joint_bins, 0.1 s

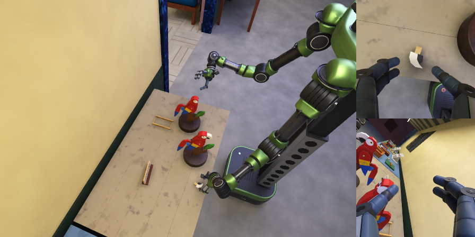R joints 0 25 76 -116 101 133, 641 11 380, 26 96 10, 49 -22 84, 63, tips 0 -41 145, 12 40 147, -12 39 146. L joints 56 12 71 40 -103 31, 425 530 72, 39 3 -92, 7 -100 0, 58, tips 0 38 145, 12 -37 147, -12 -37 147. Torso joints 817. Base. Camera 454 991 1366, 18 -55 -82, -94 -35 2

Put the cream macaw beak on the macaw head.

128 128 128 128 128 128 128 128 128 128 128 128 128 128 128 128 127 129 123 128 131 126 99 128 127 128 128 129 128 128 129 128 128 128 128 128
